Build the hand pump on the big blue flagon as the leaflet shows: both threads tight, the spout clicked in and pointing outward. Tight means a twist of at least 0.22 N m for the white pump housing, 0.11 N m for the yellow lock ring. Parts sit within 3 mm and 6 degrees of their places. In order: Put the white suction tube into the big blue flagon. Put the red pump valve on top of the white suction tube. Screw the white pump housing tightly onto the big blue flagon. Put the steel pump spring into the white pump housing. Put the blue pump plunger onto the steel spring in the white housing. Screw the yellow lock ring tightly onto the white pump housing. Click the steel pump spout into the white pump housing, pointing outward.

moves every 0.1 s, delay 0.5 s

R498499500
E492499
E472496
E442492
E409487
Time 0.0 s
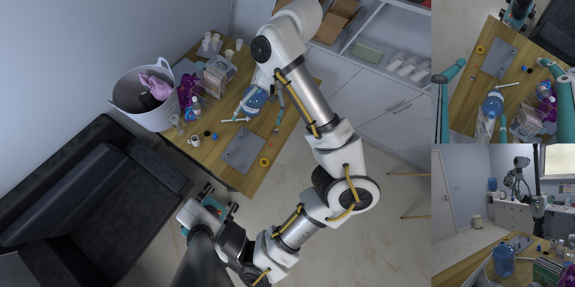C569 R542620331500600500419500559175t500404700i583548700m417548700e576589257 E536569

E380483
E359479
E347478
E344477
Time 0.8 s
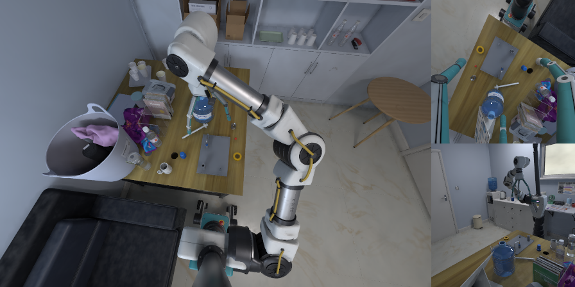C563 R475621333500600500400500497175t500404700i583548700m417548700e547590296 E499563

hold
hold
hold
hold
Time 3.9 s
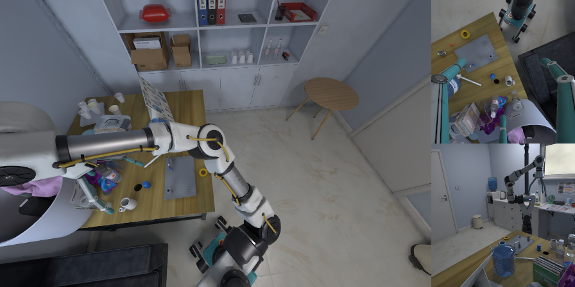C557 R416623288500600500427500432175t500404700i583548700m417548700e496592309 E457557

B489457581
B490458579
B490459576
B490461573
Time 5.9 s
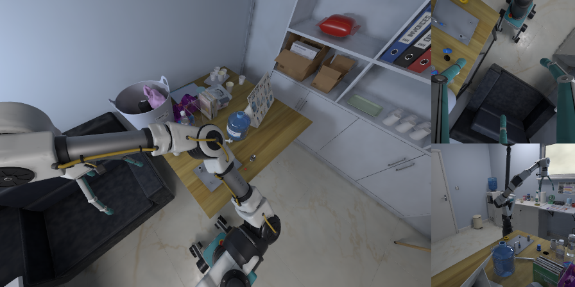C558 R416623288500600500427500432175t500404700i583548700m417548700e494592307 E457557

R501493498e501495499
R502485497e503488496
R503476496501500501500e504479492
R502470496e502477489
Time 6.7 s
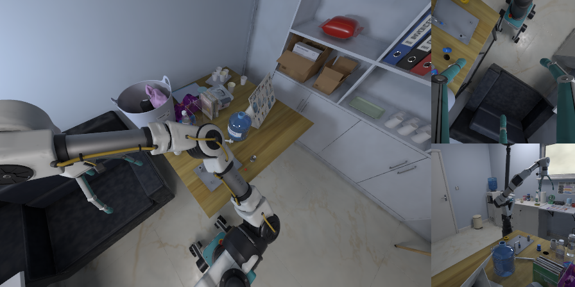C558 R414622290500600500427500432175t500404700i583548700m417548700e494590308 E457557

R500476499e500478492
R500477499e499479493
R499478499e499479493
R499478499e499479494
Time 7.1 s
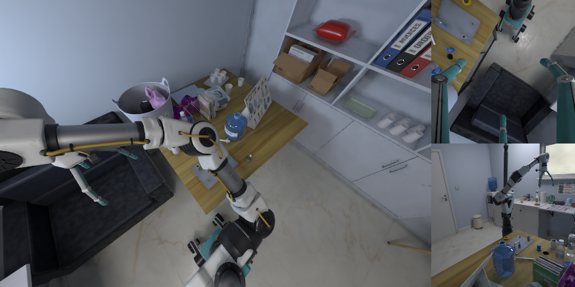C557 R409621295499600500427500432175t500404700i583548700m417548700e489591310 E457557

R499478499500500500500e499479495
R499478499e499478495
R499479499e499479496
R499483499500500500500e500480499
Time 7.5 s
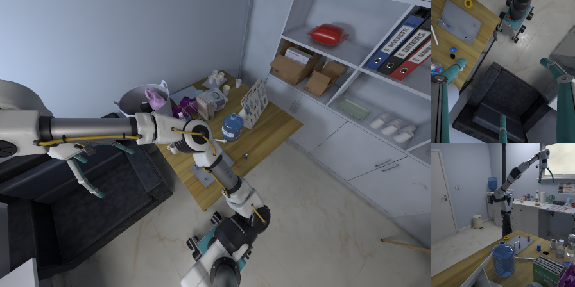C557 R404621301499600500427500432175t500404700i583548700m417548700e484590313 E457557

Re500487502
hold
hold
hold
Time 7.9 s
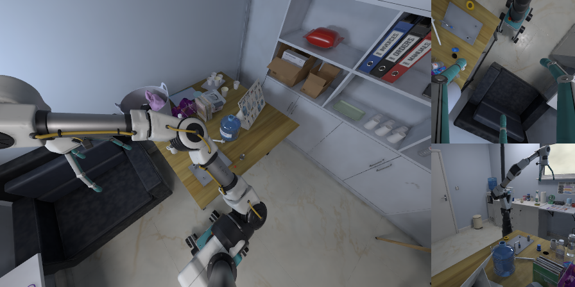C557 R399622305500600500427500432175t500404700i583548700m417548700e480591315 E457557

hold
hold
R509501506500501499500t500501500i499499500m501499500e509497506
R518505516500502499500t500507500i494497500m506497500e522492514
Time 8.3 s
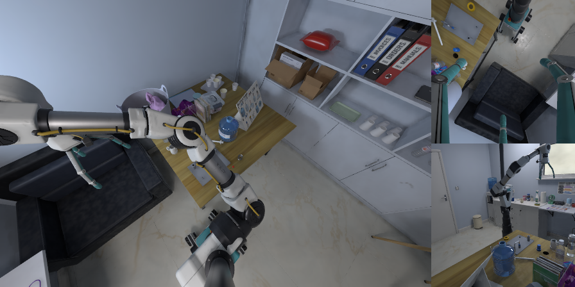C557 R397624308500600500427500432175t500404700i583548700m417548700e479593318 E457557

R530516528501504499500t500512500i490494500m510494500e540489525
R539527536501505500500t500511500i490495500m510495500e549495536
R544537541501506499500t500511500i491495500m509495500e552504543
R545542542501507499500t500511500i491495500m509495500e551512544
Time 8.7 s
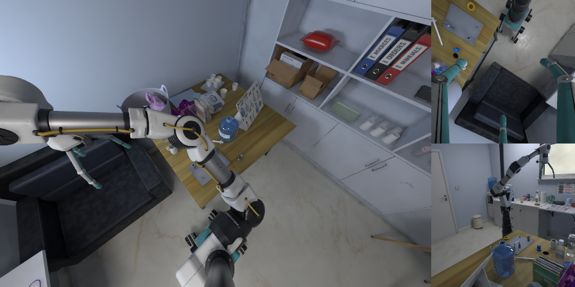C557 R397624308500600500427500432175t500404700i583548700m417548700e479592317 E457557

R544544542502508499500t500511500i491494500m509494500e549516541
R544545540502509499500t500511500i491494500m509494500e547519537
R543545540503510498500t500511500i491494500m509494500e545521533
R543545540503510498500t500511500i490495500m510495500e544521529
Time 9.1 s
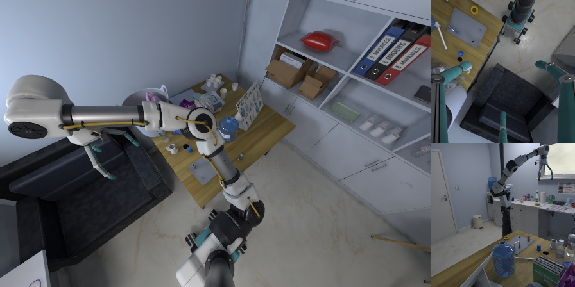C557 R408631319501600501424501435152t500417700i571541700m429541700e496590330 E457557

R542546540503511498500t500511500i490495500m510495500e544522526
R543546539503511499500t500511500i490495500m510495500e544523523
R542547539503511499500t500511500i490494500m510494500
R542547539503511499500t500512500i490494500m510494500
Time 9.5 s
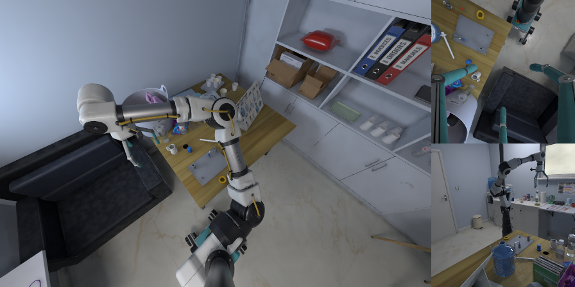C558 R422645332502600503419503442127t500431700i561535700m439535700e509594340 E457557

R542547539504512499500t500512500i490494500m510494500
R542547540504512499500t500512500i490494500m510494500e540528514
R542547539504512499500t500505500i490494500m510494500e539528511
R542547539504512499500t500505500i495497500m505497500e538534511
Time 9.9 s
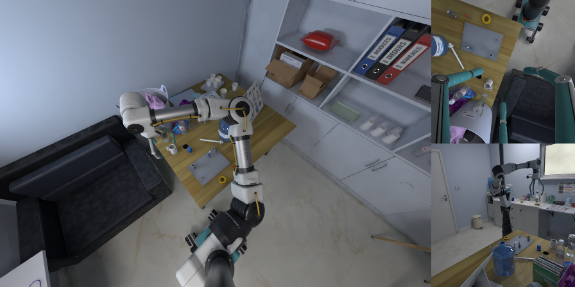C558 R437662348504600506412506454097t500446700i548528700m452528700e525602349 E457557

R541548539504512499500t500502499
R541549539504512499500t500508498i493496498m507496498
R541549539504511500500t500501500i498499500m502499500
R541548538505511500500t500504500i494497499m506497499
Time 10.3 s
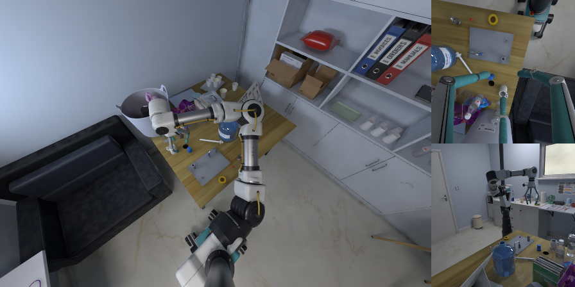C558 R452679362506599509406508467066t500462700i535520700m465520700e539612356 E457557

R541548538505511500500t500498501i502501501m498501501e533529499
R541549538505511500500e528527498
R540550538504511500500e526525497
R540550538504510500500t500499500e525530497
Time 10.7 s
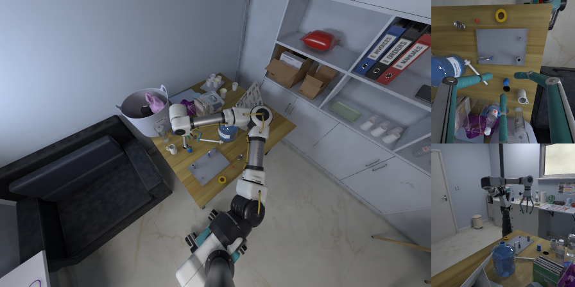C558 R468699379509599512402511483048t500470698i526515699m474515699e555627359 E457557

R541550538504510500500
R541551537504509500500
R540551537504508500500e517529497
R538552536504507501500
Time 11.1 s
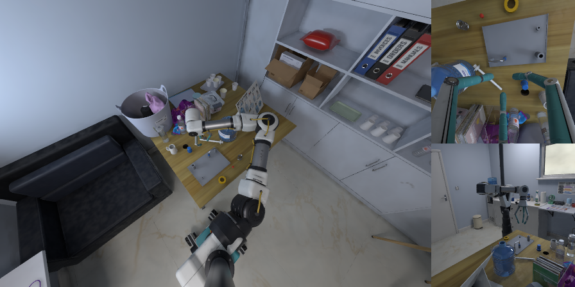C558 R483717394510598516401511498050t500468700i527516700m473516700e565636359 E457557

R537553535504507501500
R534551532503506500500
R525544522503504500500
R514535512e498516501
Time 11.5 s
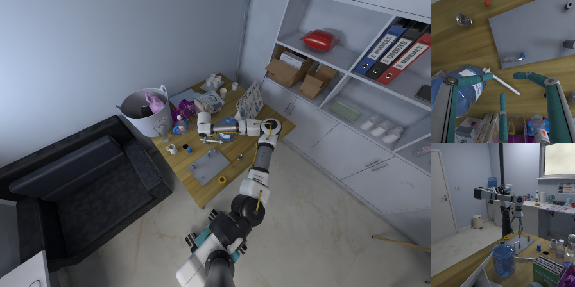C558 R497735408512598518401511510051t500468700i528516700m472516700e571646358 E457557

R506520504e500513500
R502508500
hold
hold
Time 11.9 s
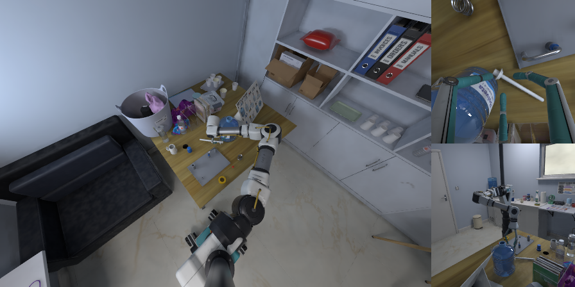C558 R510755420514597520402510519051t500468700i528516700m472516700e572653358 E457557

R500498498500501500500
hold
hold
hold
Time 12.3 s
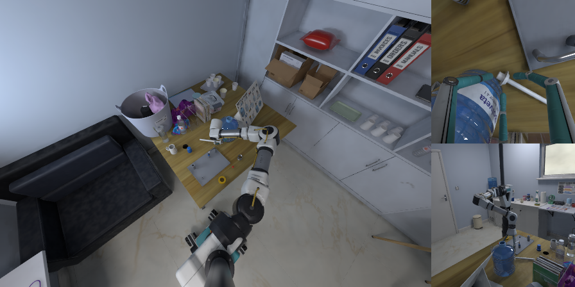C558 R512762423514597521402510520051t500468700i528516700m472516700e572657358 E457557

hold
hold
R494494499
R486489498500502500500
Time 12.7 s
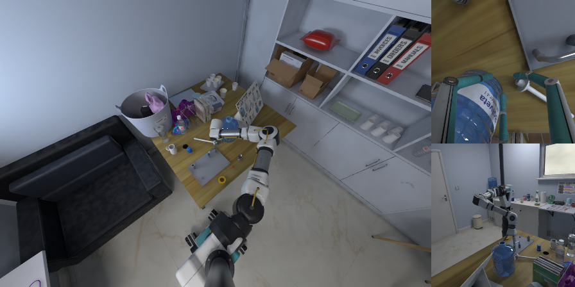C558 R512762423514597521403510520051t500468700i528516700m472516700e572657358 E457557

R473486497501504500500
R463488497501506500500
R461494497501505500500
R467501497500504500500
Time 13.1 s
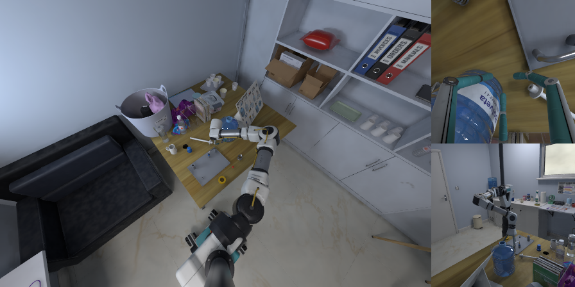C558 R512762423514597521403510520051t500468700i528516700m472516700e572657358 E457557

R480508497500503501500
R490511498
R498508499
hold
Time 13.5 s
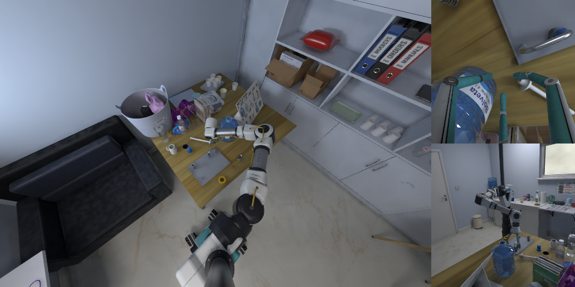C558 R501758422515597521404509526051t500468700i528516700m472516700e564656361 E457557

hold
R500499498
hold
hold
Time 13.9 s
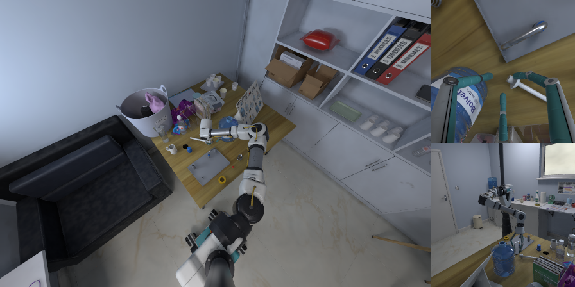C558 R496762422515597520405509529051t500468700i528516700m472516700e559657363 E457557

hold
R500497498
R499496497
hold
hold
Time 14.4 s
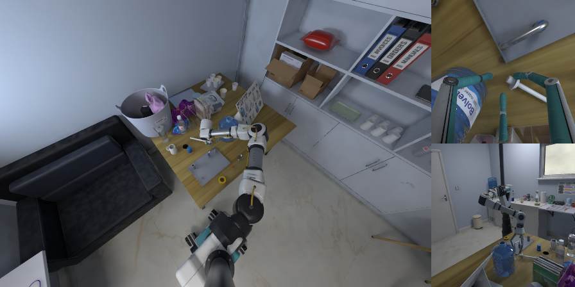C558 R496762422515597520405509528051t500468700i528516700m472516700e559657363 E457557

hold
R498495502497500502500t500499500i501501500m499501500
R495493507493500504500t500498500i502501500m498501500e491495502
R489499513487501509500
R486509517484501512500
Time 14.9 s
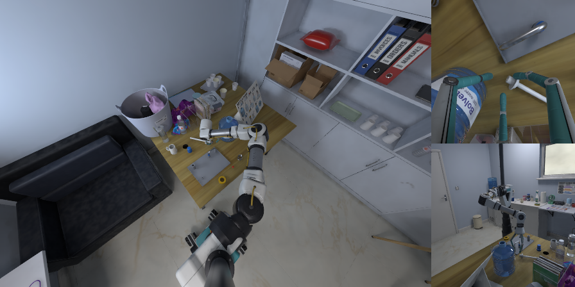C558 R496762422515597520404508528051t500468700i528516700m472516700e559657363 E457557

R489521513486501511500
R494527507492501507500
R498527500
R500522498t500503500i497498500m503498500
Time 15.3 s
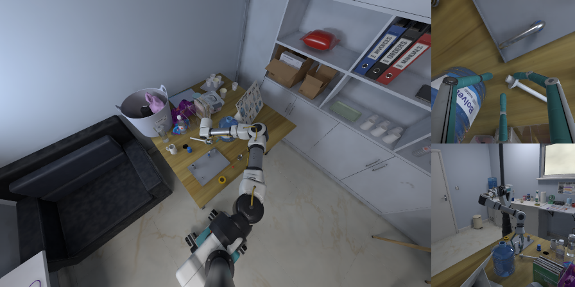C558 R495761423513598517404508528053t500467700i528516700m472516700e558656363 E457557

R500513498t500508500i492496500m508496500
Rt500512500i489494500m511494500
Rt500512500i489494500m511494500
Ri495497500m505497500
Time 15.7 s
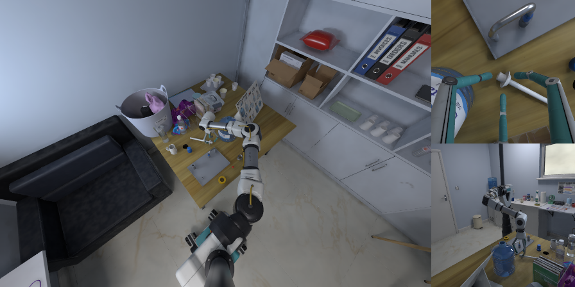C558 R490769426501600500404501529055t500466699i529517700m471517700e549661364 E457557

Rt500503498i493496497m507496497
Rt500510496i484490493m516490493
Rt500517493i475486489m525486489
Ri476488490m523488490
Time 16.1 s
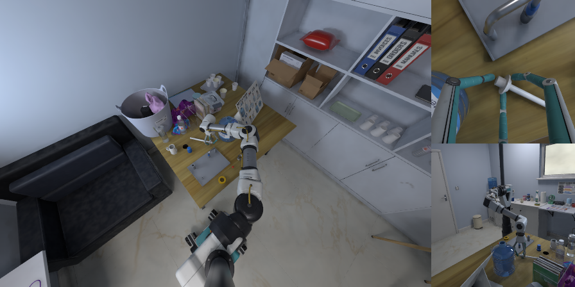C558 R490774426500600500404500529035t500476700i521512700m479512700e548663365 E457557

Ri477488491m523488491
Rt500515496
Rt500514496i477487491m523487491
hold
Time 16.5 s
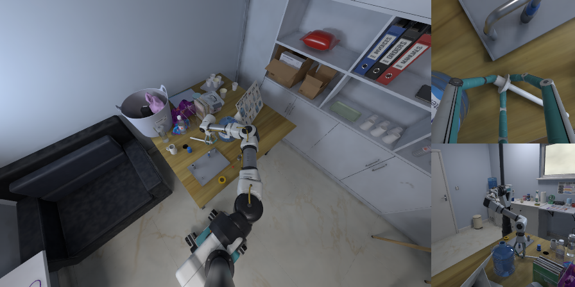C558 R490774426500600500404500529031t500478699i519511699m481511699e548663365 E457557

hold
R500491499
R500483499
R500475498
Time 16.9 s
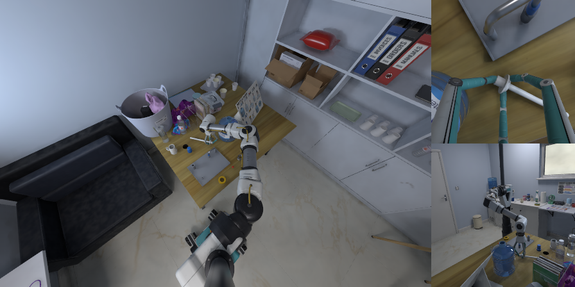C558 R490774426500600500404500529029t500480698i518511699m482511699e548663365 E457557

R500472497e504487500
R499473498e501489501
R500477499
R500485498
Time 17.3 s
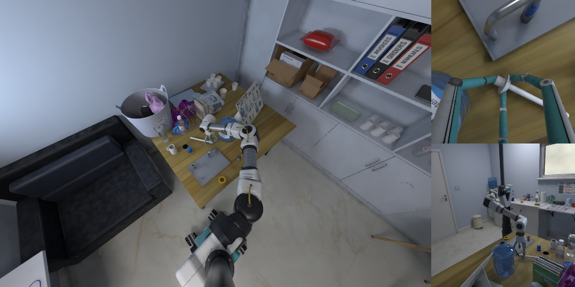C558 R490773426500600500404500529029t500480698i518511699m482511699e548663364 E457557

R501492498
hold
hold
R501486499503496500500
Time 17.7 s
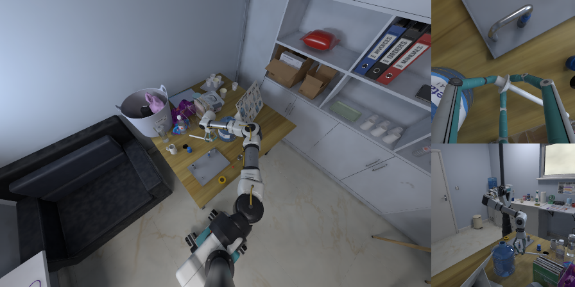C558 R490763426500600500404500529029t500480698i518511699m482511699e551658364 E457557

R503472499506492500500
R507453500513484499500
R512441501518477498500
R516434502523471496500
R520433503526467493500e553492479
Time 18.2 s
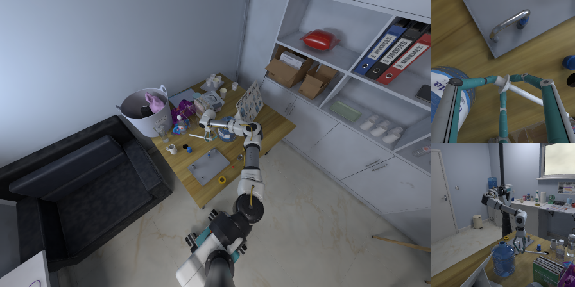C558 R490761426500600500404500529029t500480698i518511699m482511699e552657364 E457557

R521437504528466490500i476488490m523488491e550497476
R520441504529467487500e545502476
R520445504529468484500
R520447505530470481500
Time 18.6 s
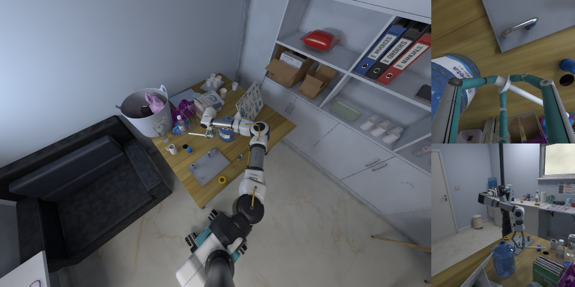C558 R493745428500599517400499508029t500480698i518511699m482511699e567652360 E457557

R521449506530472478500
R522450506530474476500
R523450507530476474500
R524450508530479472500
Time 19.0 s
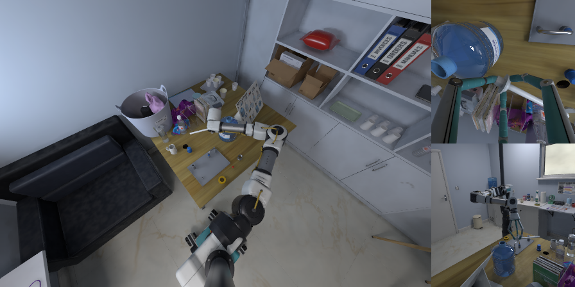C558 R500722433498587549406515469029t500480698i518511699m482511699e584652352 E457557

R525449510531482470500
R526447511531484469500
R529444513530487468500
R532443515528491469500e521510475
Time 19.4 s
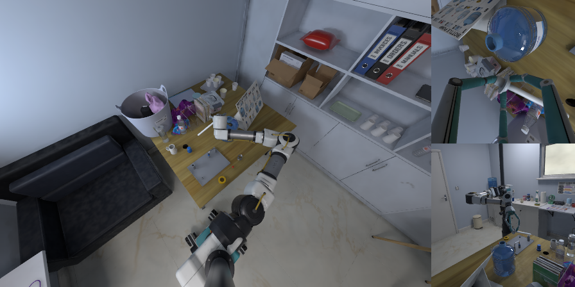C558 R508703437496565576430553452029t500480698i518511699m482511699e595656343 E457557

R532450515524494474500e518510478
R528461513518497481500
R519483509511498488500
R510500504506499494500
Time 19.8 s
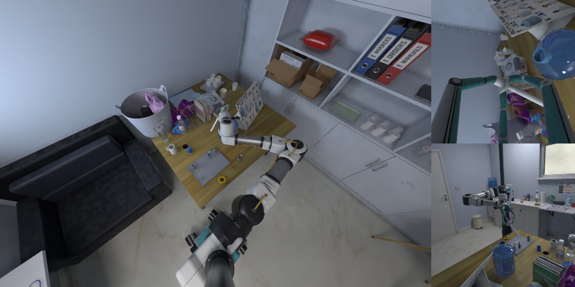C558 R515685442495538592461584463029t500480698i518511699m482511699e601659338 E457557

R504508501
R502504499502500499500
hold
R499498498
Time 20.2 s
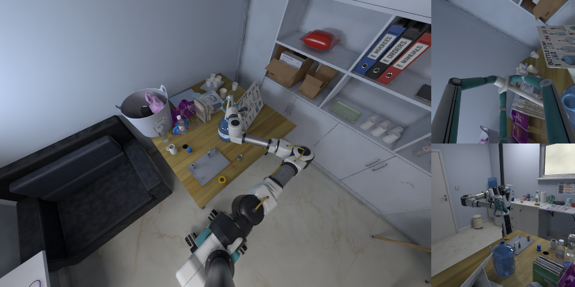C558 R527665449495510599497599490029t500480698i518511699m482511699e608662329 E457557

hold
R499500499
R499508498501500501500t500513496m524488490
R499520498
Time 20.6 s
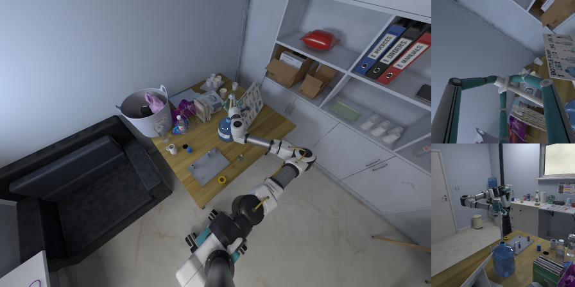C558 R529666450494506600501600494029t500480698i518511699m482511699e609662328 E457557

R499534498501500501500
R500544499
R500550499
R500551498
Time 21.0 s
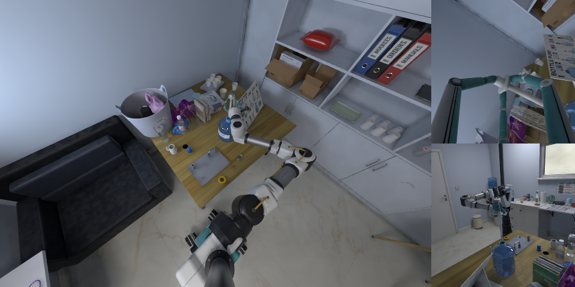C558 R529667450494506600501600494029t500480698i518511699m482511699e609662329 E457557

R500552498
R500552498
R500552498
R500550498
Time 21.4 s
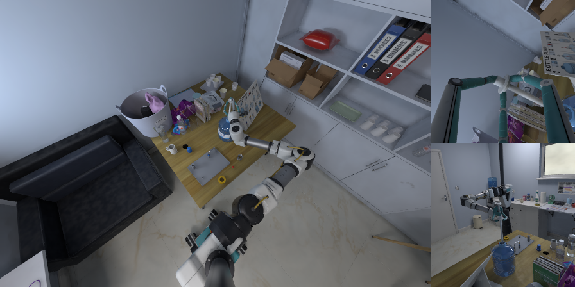C558 R528679450494504600500600496029t500479698i518511699m482511699e607662330 E457557

R500542498
R500531498
R500517499
R500506499
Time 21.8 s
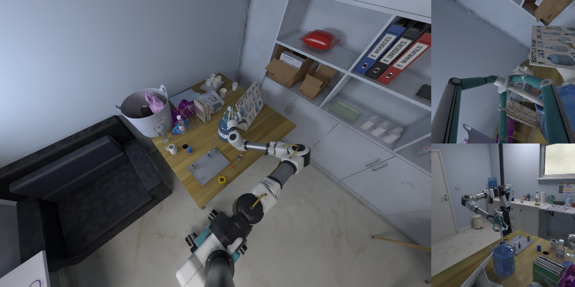C558 R529696450494504600500600496029t500479698i518511699m482511699e605661334 E457557

hold
hold
hold
R500500498
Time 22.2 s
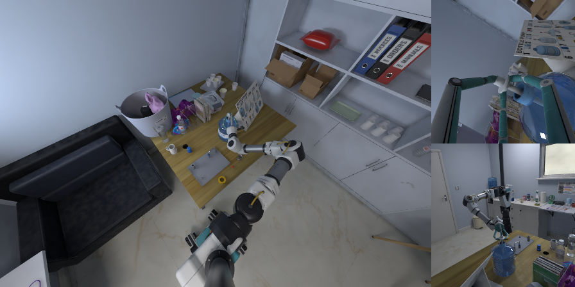C558 R529713450494504600500600496029t500479698i518511699m482511699e599662340 E457557

R501502498
R501504498
R501504498
R500504498
R500502498
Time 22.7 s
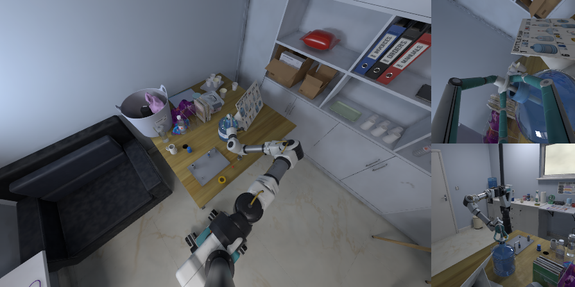C558 R529715450494504600500600496029t500479698i518511699m482511699e598662340 E457557

hold
hold
Rt500510498i482491494m518492494
Rt500503499i494497498m506497498
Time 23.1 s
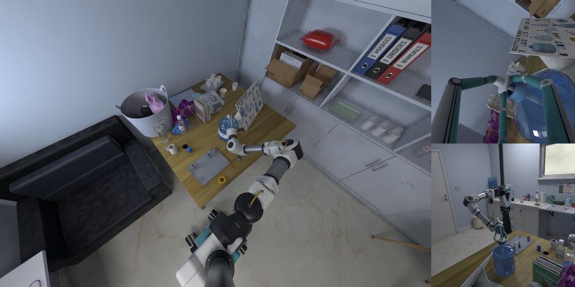C558 R529716450494504600500600496029t500479698i518511699m482511699e598662341 E457557

Rt500499500i501500500m500501500
Ri501501500m499501500
Rt500499500i501501500m499501500
Rt500498500i501502500m498502500
Rt500494500i506504500m494504500
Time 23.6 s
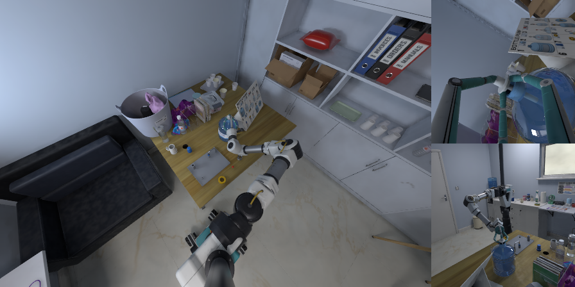C558 R529717450494504600499600496030t500478698i518510699m482510699e597662341 E457557

Rt500487500i512508500m488508500
Rt500487501i516510500m484511500
Ri514510500m486510500
Ri505503501m495503501
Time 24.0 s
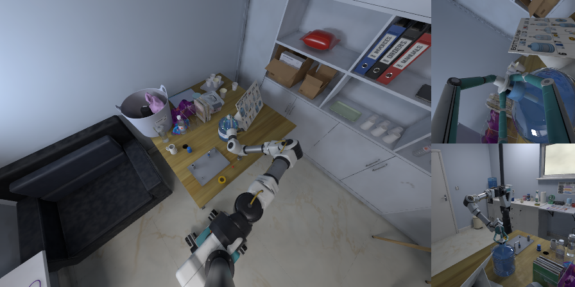C558 R529717450494504600500600496034t500477698i521511699m480511699e597662341 E457557

Ri498499500m502498500
Ri496497500m504497500
Ri497498500m503498500
hold
